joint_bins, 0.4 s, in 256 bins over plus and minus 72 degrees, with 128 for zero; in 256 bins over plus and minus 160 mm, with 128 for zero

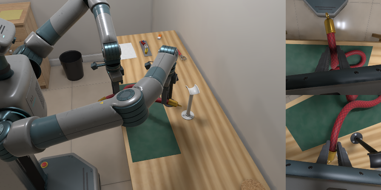R joints 106 9 -103 70 -73 86 -91, 692 -3 152, 1 -1 -100, 50 87 0, 24. L joints 125 26 -119 124 111 -65 95, 466 100 134, 0 1 -100, -18 98 1, 23. Torso joints 600. Camera 428 -786 972, 14 71 -69, 98 -20 -1

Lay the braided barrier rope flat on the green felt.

122 138 119 140 122 115 175 27 125 117 123 119 129 135 162 0 128
